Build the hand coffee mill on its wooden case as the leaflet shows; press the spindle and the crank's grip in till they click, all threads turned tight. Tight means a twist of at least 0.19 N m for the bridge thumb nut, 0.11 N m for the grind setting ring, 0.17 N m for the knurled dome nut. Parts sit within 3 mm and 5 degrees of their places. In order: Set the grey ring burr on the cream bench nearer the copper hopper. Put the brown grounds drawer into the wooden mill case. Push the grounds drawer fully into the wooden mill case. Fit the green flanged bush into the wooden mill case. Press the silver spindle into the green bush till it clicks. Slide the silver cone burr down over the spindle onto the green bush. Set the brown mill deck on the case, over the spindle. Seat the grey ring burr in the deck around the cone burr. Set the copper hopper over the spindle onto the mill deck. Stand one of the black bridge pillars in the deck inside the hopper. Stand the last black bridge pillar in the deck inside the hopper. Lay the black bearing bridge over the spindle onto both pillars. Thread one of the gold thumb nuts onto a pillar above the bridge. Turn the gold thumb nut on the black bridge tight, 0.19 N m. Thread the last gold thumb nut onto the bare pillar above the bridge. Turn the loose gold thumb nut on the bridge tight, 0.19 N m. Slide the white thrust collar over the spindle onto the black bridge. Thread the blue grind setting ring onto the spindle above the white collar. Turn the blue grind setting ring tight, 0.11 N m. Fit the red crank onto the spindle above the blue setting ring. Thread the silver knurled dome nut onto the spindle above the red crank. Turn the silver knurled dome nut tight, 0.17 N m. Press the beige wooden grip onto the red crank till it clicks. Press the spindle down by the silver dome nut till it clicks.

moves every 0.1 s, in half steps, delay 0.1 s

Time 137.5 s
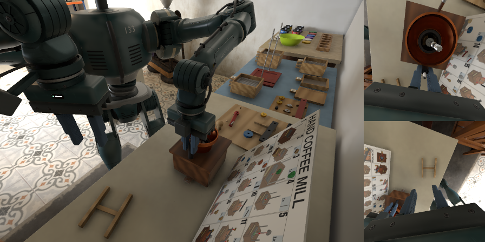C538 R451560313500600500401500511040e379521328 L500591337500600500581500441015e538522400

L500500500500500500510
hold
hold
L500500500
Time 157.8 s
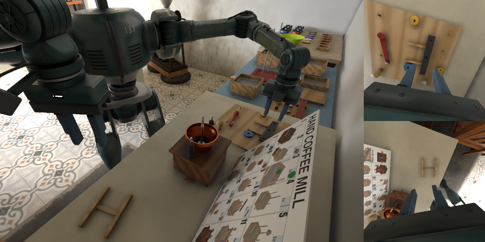C538 R451560313500600500401500511040e379521328 L581603385500600500575500434042e560537457

L508514501502500499500
L503504500
hold
hold
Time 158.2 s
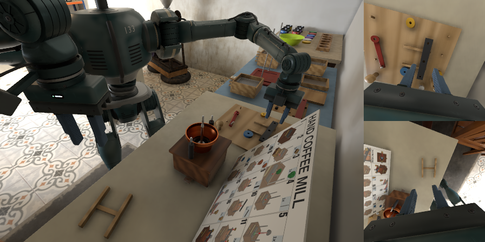C538 R451560313500600500401500511040e379521328 L582604385500600500575500434042e561537456

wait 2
L497524500
L497546500498500501500
L498558501
L500554500e500506490
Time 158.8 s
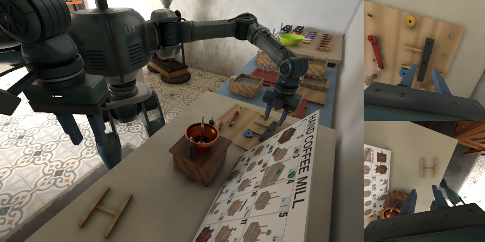C538 R451560313500600500401500511040e379521328 L582611385500600500575500434042e561539455

L500550500e501502487
L500544500
L501528502
L500510500
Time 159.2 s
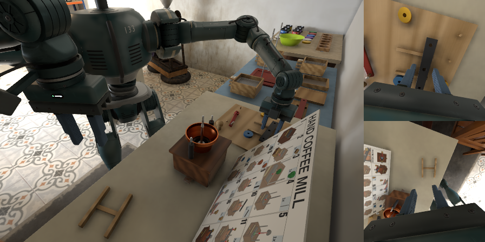C538 R451559313500600500401500510040e379521328 L582621385500600500575500434042e561540453

hold
L500500500500500500460
L500500500500500500460
L500500500500500500460
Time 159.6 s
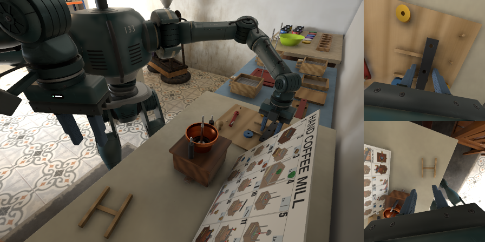C538 R451560313500600500401500510040e379521328 L582621385500600500575500434032e561540453

hold
hold
hold
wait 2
L499478498
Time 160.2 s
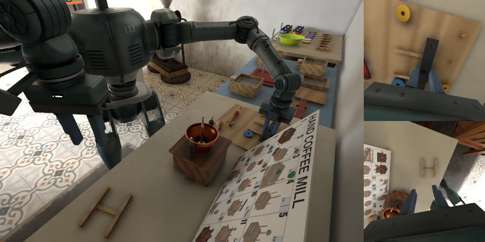C538 R451560313500600500401500511040e379521328 L582621385500600500575500434023e561540453

L495456496
L483432487
L469420481500498500500
L454414471
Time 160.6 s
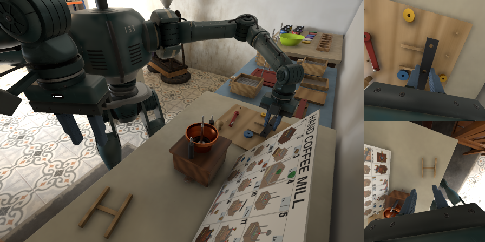C538 R451560313500600500401500511040e379521328 L579609383500600499575499434023e561538455

L444418467500496500500
L436422460e498472474
L431428456501496502500e497468465
L427434454e495466459
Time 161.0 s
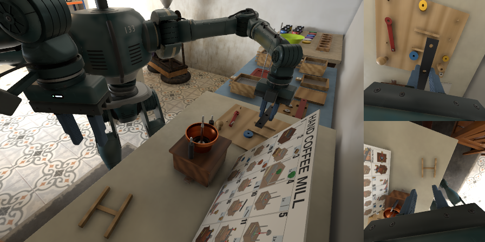C538 R451560313500600500401500511040e379521328 L566592375500600499577499436023e560532451

L423438452500496500500
L420444452500496500500
L419448450500496500500
L418454449500496500500
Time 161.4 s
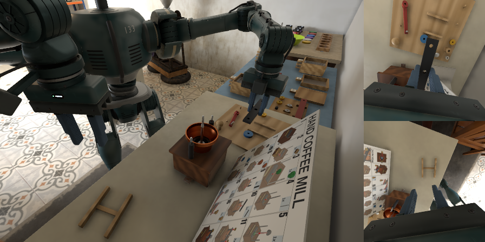C538 R451560313500600500401500511040e379521328 L550580366500600500579499438023e558526440

L415456448500496500500e478464437
L414462447e474464435
L413468445498498501500e470468432
L413476445498496501500e466474430
